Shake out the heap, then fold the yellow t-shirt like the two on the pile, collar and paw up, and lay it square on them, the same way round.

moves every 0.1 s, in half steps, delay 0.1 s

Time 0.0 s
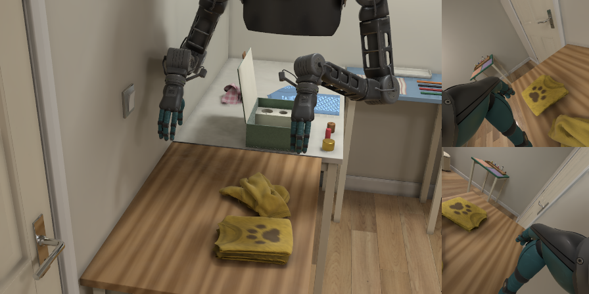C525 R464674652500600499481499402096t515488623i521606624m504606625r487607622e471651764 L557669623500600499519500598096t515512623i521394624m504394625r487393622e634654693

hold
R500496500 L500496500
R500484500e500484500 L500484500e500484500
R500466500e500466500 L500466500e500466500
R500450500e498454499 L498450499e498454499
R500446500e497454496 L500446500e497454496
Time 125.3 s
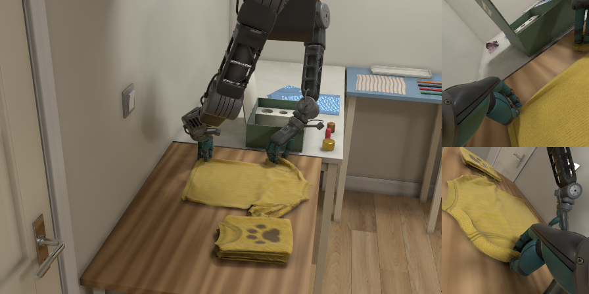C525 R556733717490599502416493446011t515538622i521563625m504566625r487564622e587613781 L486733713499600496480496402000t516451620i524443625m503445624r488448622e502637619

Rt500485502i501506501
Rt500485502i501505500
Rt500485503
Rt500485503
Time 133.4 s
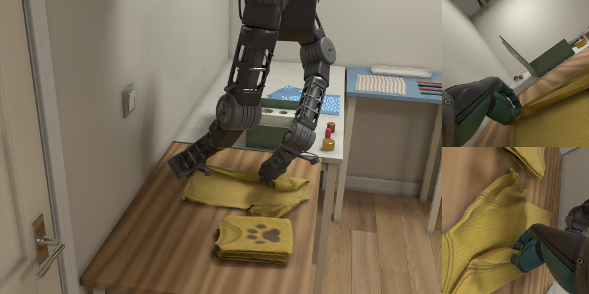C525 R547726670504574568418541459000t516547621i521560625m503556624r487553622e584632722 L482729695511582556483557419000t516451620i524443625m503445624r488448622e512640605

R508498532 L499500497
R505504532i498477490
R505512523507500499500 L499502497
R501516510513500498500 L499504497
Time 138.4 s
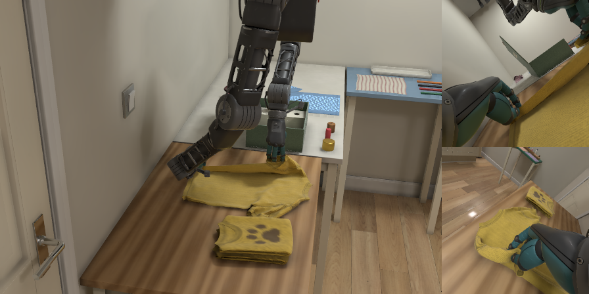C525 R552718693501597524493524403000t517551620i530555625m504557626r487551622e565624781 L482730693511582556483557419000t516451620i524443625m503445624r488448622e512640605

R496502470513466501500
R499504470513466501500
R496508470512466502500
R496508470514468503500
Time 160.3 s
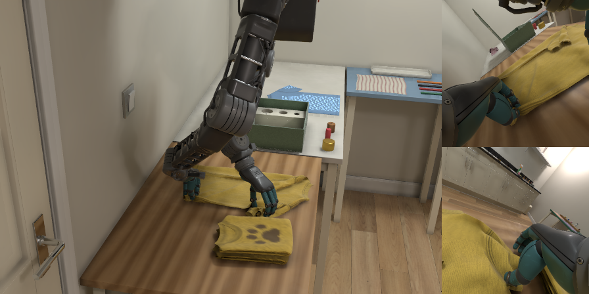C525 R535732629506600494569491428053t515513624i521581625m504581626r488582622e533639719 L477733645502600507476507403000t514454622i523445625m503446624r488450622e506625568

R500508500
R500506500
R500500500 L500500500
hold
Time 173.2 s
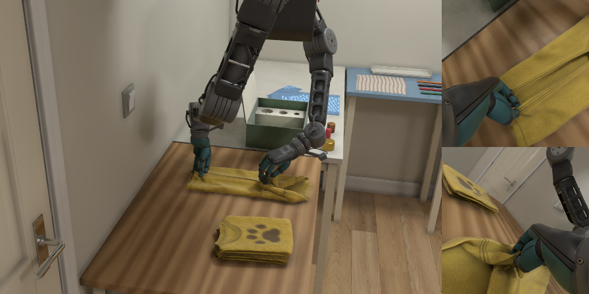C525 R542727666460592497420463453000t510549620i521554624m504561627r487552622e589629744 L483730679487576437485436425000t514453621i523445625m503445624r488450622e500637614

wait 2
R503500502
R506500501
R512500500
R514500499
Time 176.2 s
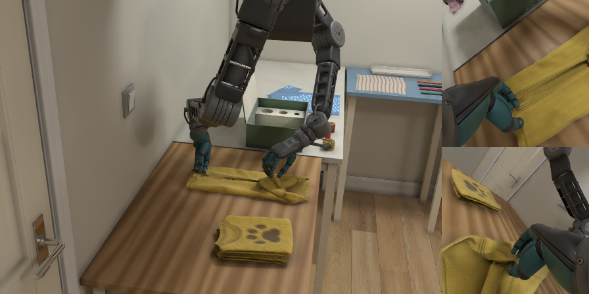C525 R548720669474596501417478449026t515526624i521567625m504568625r487568622e599621748 L483723681491588454482453414027t515474624i521432625m504431626r488432621e500636602

R496458516506492476500 L495464488531498494500t500502500r500498500
R489464519505492478500t500498500m500502500 L493470487529498493500t500502500i500498500m500499500r500498500
R481470526503490481500m500501500 L492474482526498494500
R469472526502490485500i500501500m500501500r500501500 L489478475523498495500m500499500r500499500
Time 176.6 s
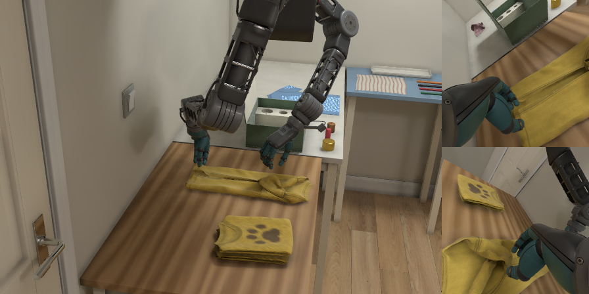C525 R547712673489599503417493444031t515524624i521570625m504570625r487570622e607613749 L482717679495596473481472406031t515476624i521430625m504430625r488429622e501634589

R455476532502490488500 L486482467523498495500t500501500
R445476533501490487500t500499500m500501500 L484482463523498495500t500501500i500499500m500499500r500499500
R434480537501490487500 L481486455523498495500
R430484539501490487500t500499500i500501500r500501500 L481488453523496495500t500501500m500499500
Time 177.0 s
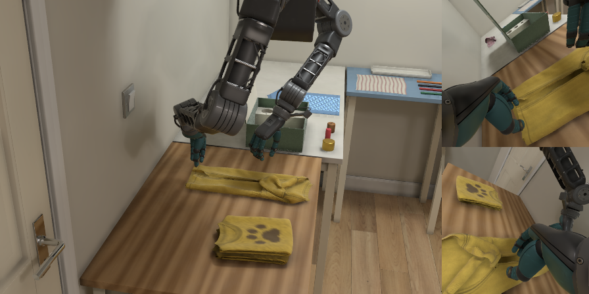C525 R537708680498600504421501438032t515523624i521571625m504571625r487571622e599617761 L479713673498599489482489402032t515477624i521429625m504429625r488429622e502629577

R438490534501492487500 L483494456520496497500
R453494527501494489500 L488496468514498499500
R475496516 L495498484
L497500494503500499500
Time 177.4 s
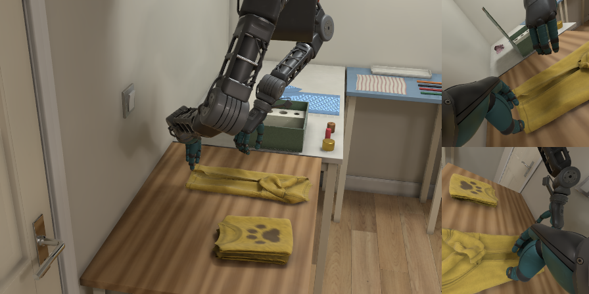C525 R527706685504600505424507435033t515523624i521571625m504571625r487572622e589621768 L477712666500600499483499401033t515477624i521429625m504429625r488428622e503625570

R500500500
hold
L500500500
hold
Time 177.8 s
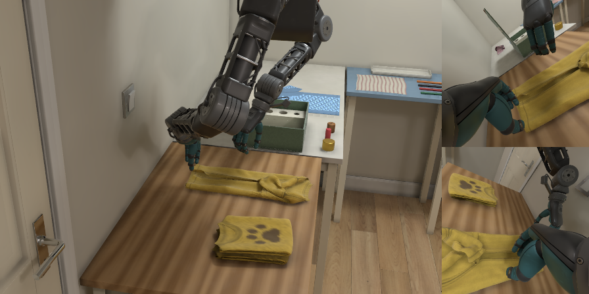C525 R527706685505600505424507435033t515523624i521571625m504571625r487572622e588621769 L477712666500600500483500401033t515477624i521429625m504429625r488428622e502625569

hold
R497502501500498500500
R491506504503498499500
R482514513505496498500e491510495
R471520518508494498500e492512486
R464526524511490497500e490516481
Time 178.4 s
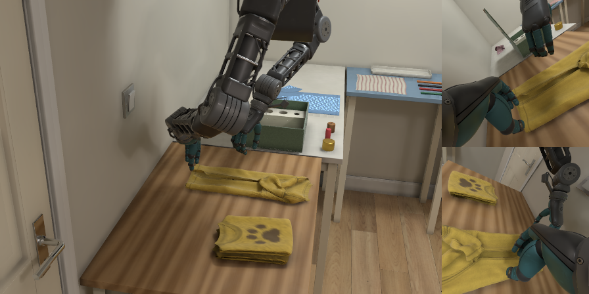C525 R525707687505600507425508434033t515523624i521571625m504571625r487572622e586622769 L477712666500600500483500401033t515477624i521429625m504429625r488428622e502625569

R455528528511488497500e488518477
R449530531510486494500e486522472
R445530533508484493500e483524468
R442528530506482494500e481524464
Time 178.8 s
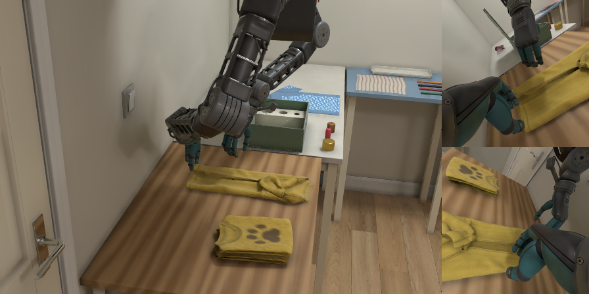C525 R517713692507599514431515429033t515523624i521571625m504571625r487572622e584626764 L477712666500600500483500401033t515477624i521429625m504429625r488428622e502625569

R441524529501480494500e479524463
R440520526497480494500e477524462
R442514523493480496500e476524464
R443508516488480500500e476520464
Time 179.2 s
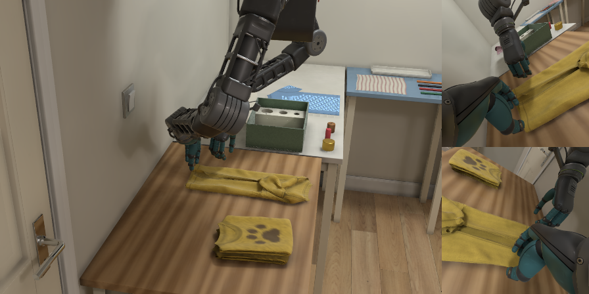C525 R503718699509598516443519420033t515523624i521571625m504571625r487572622e579632756 L477712666500600500483500401033t515477624i521429625m504429625r488428622e502625569

R446504511486480504500e478518465
R448500508484482505500e477516467
R451498505483484506500e480514470
R457494504483488509500e482512474
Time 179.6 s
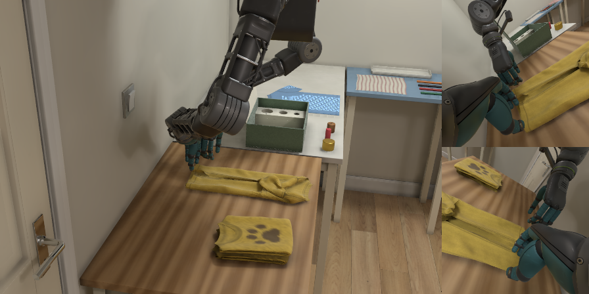C525 R492719701506600507454509412033t515523624i521571625m504571625r487572622e574635749 L477712666500600500483500401033t515477624i521429625m504429625r488428622e502625569

R464492503485490510500e487510479
R474494502489492508500e490506485
R481496501493496505500e492504489
R488498500496498503500e495502493
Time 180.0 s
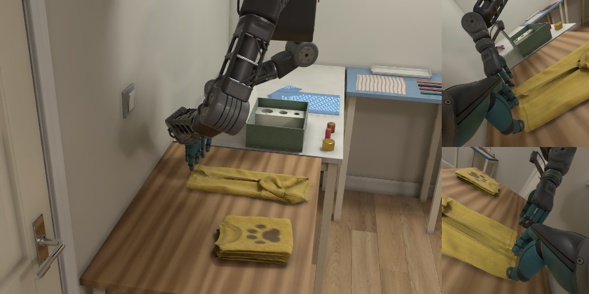C525 R485717701500600498460498408033t515523624i521571625m504571625r487572622e572637746 L477712666500600500483500401033t515477624i521429625m504429625r488428622e502625569

hold
hold
hold
R499512502499500502500 L498516499503496499500
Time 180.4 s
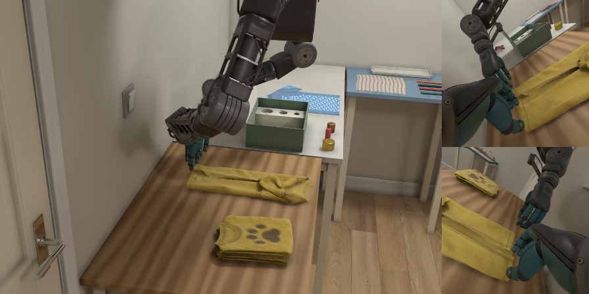C525 R484717701499600497460497408033t515523624i521571625m504571625r487572622e571637745 L477712666500600500483500401033t515477624i521429625m504429625r488428622e502625569

R498526503498500503500 L497534496505492498500
R496542507496500503500 L497560494508486498500
R498552508494500503500 L495572493512482500500
R496548507494500503500 L494566494510484499500
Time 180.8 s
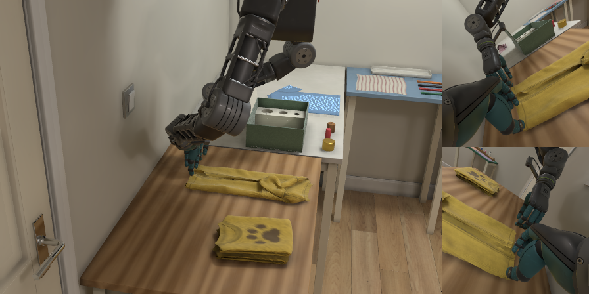C525 R483723702498600495460494408033t515523624i521571625m504571625r487572622e568638746 L476721665501600504490504401033t515477624i521429625m504429625r488428622e505627572

R499536506 L494550494507488499500
R496518503 L497526498504492500500
L499510497
hold
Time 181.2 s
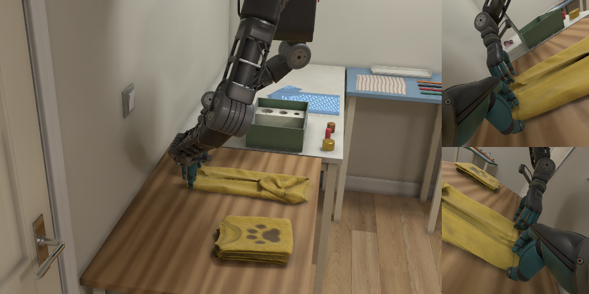C525 R483729703496600493460492409033t515523624i521571625m504571625r487572622e566638746 L475729665501600509498509400033t515477624i521429625m504429625r488428622e506629574

hold
L500500500
R500504500 L500506500
R500510500e493500508 L500510500
R500512500e490500515 L500512500
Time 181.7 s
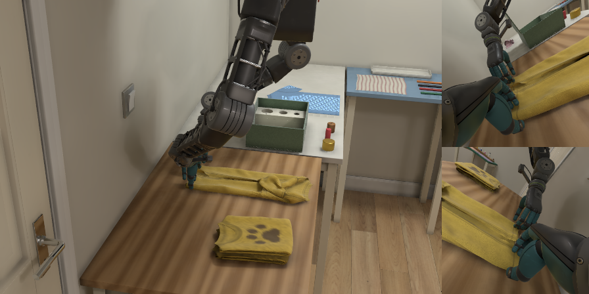C525 R483730703496600493460492409033t515523624i521571625m504571625r487572622e566638746 L475730665501600509498509400033t515477624i521429625m504429625r488428622e506630575

R500512500e489500517 L500512500
R501512498497500501500 L500512500
R500512500 L498512499499502502500
R500512500 L498512499
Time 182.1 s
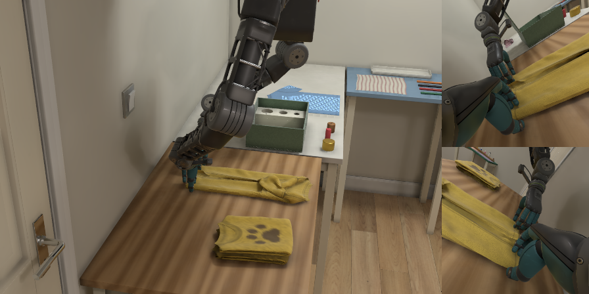C525 R483732703496600492460491409034t515523624i521571625m504571625r487572622e564638748 L475732665501600509498509400034t515478624i521429625m504429625r488428622e506630576

R502500501 L501500498500500500500
R503500499
hold
R500500500500500500500
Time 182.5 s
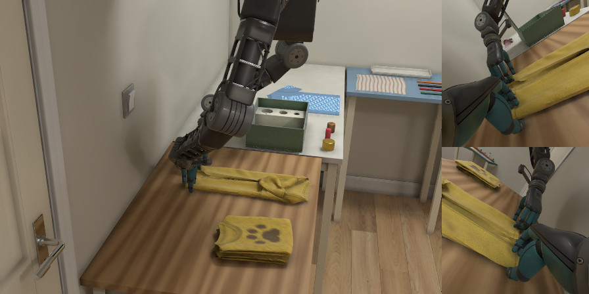C525 R483732703496600492460491409034t515522624i521571625m504571625r487572622e564639748 L475732665501600509498509400034t515478624i521429625m504429625r488428622e506630576

hold
Rm500501500
R501502498t500504499i500498500m500499500r500494500 Lt500497500i500502500r500506500
R499504497t501512497i500494499m500497499 L501502503t500491499i500505499m500502500
Rt502523493i500488497m500493498 L501504503t501482496i500510498m500505499
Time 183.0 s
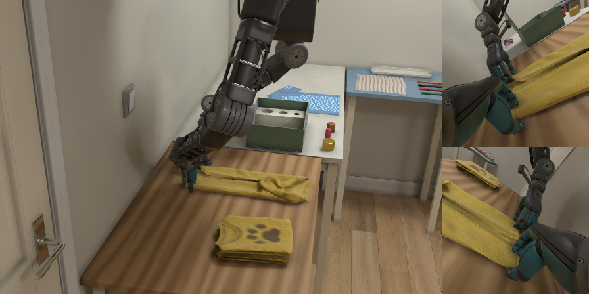C525 R483732703496600492460491409032t515524624i521571625m504571625r487569622e564638748 L475732665500600509498509400032t515476624i521430625m504429625r488431622e506630576

R499504497t504533488i500482495m501490497 L500504504t503472491i500516496m500509498r500503500
R499504497t503528488i499483494m501490497r500498500 Lt503476491i500515496m500509498r500503500
Rt502518492i499487496m500492498r500497500 L501502503t502485494m500507498r500504500
R500502496t502515493i499487496m500493499r500496500 Lt501489496i499510497m500506499r500504500
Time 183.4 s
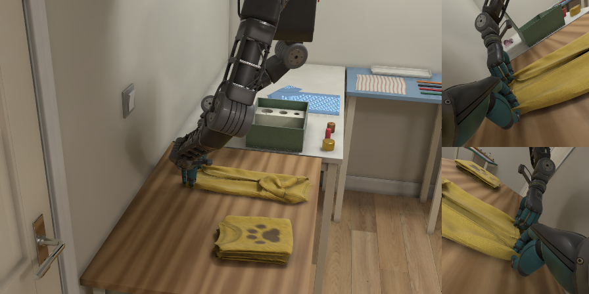C525 R482733702496600492460491409000t517546618i521560623m505563623r487565622e563639748 L475733665500600509498509400001t517455619i521440623m504437623r488436622e506631577

R500504496t502513494i500488496r500496500 L501504503t501492497i499509497r500504500
Rt502515493i500486495m500493498r500496500 L501504503t501488495i499512496m500505499r500503500
R499506497t502513495i500487496m500493499r500496500 L501504503t501490496i500511497r500503500
Rt502516493i500485495m500493498 Lt502486494i500513496m500505499
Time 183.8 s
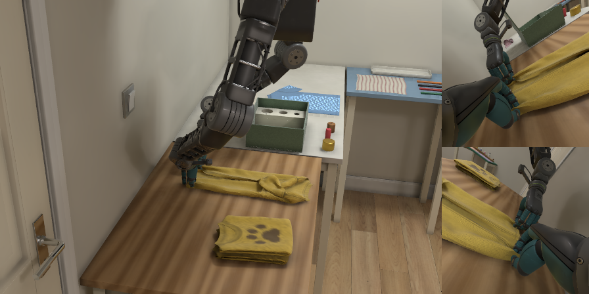C525 R482733702496600492460491409000t517546619i520561624m504561623r487561622e563639747 L475733666500600509498509400000t516455620i521441624m504440623r488440622e506631578

R499504497r500498500 L501506503i499513496r500502500
R502506497t502521489i499482493m501491497r500498500 Lt503479489i499517493m500507498r500502500
R502506497t502521489i499481493 L503504504r500502500
R502504497t502522488i499481492 Lt503477487i499519492m501508497
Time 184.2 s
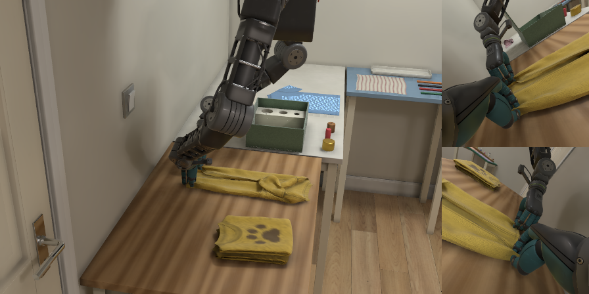C525 R482733701496600492460491409000t517546619i520560624m504559624r487558622e563639747 L475733667500600509498509400000t516455620i521442624m504442623r488443622e506631578

Ri500480492m500491497r500499500 L503504502t503476487r500501500
R502506497t503523487i499479491m500490496r500498500 Li498520492r500501500
Lt504475487
Rt502524487 Li501521491m500508497r500502500
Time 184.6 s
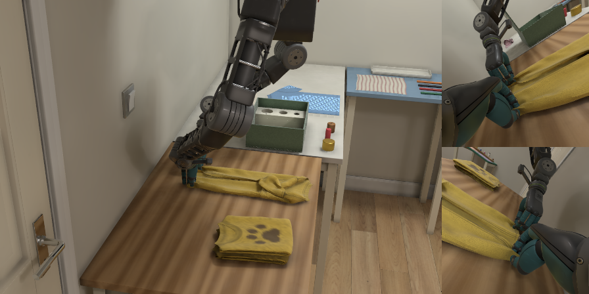C525 R482733701496600492460491409000t518546620i523560625m505558624r487556622e563639747 L475733667501600509498509400000t514455620i518441625m505443623r488444622e506631578

R503504499 Li503522491
Rm500490496 Lt505474486m500508497r500502500
Lm500509497r500502500
R503506499i497478491r500499500 Lt503474486
